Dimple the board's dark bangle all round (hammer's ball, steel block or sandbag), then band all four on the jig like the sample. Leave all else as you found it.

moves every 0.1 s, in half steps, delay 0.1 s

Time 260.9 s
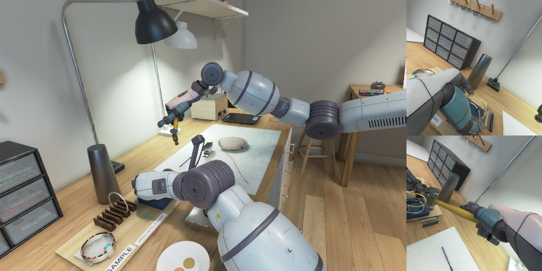C522 R473572442486599505401487492000t583619597i533554571m507554566e609567437 L462590381481555581597500523045t522486653i521398655m509445583e572616273

L500504500
L500508500501500502500
L503512501
L503512501t499495500
L500512500
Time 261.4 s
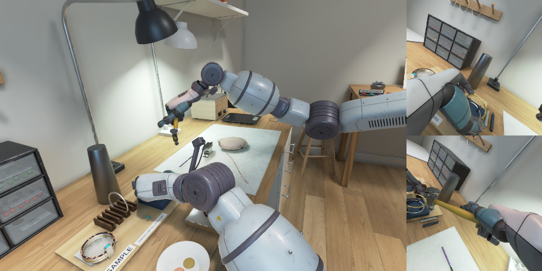C522 R473572442486599505401487492000t583619597i533554571m507554566e609567437 L462591381480555581597500523045t522486653i521398655m509445583e573617273

L500512500
L500512500
L502510499
L500510500
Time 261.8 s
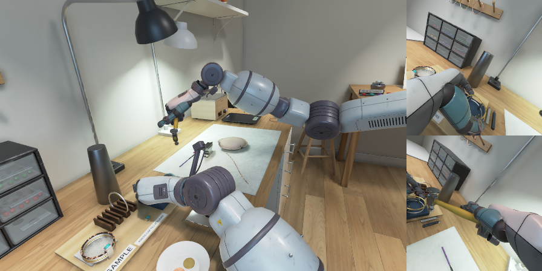C522 R473572442486599505401487492000t583619597i533554571m507554566e609567437 L462594381480555581597500523045t521486653i521398655m509445583e574618273

L500510500
L500510500
L500508500
L500506500
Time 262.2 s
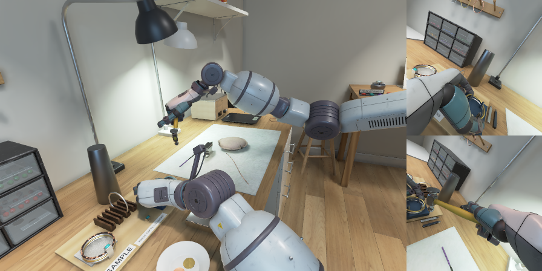C522 R473572442486599505401487492000t583619597i533554571m507554566e609567437 L462596381480555581597500523044t521486653i521398655m509445583e575619273

Lt500494500i500505500
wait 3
Lt500497500i500502500
Lt500499500i500501500
Lt500501500i500499500
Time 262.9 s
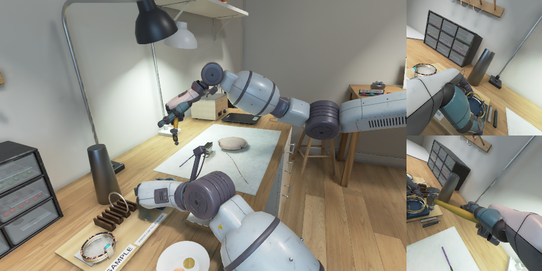C522 R473572442486599505401487492000t583619597i533554571m507554566e609567437 L462597381480554582597500523041t521484653i521401655m509445583e575619273

hold
Lt500501500i500498500
Lt500501500i500498500
Lt499505500i500495500
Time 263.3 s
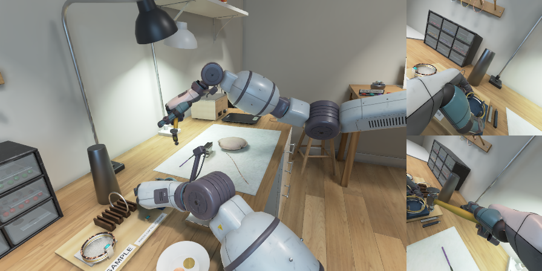C522 R473572442486599505401487492000t583619597i533554571m507554566e609567437 L462597381480555582597500523043t522486653i521400655m509445583e575619273

Lt499509500i500491500m500501505
Lt499512500i500491500m500500507
Lt499511499m500500507
Lm500500505
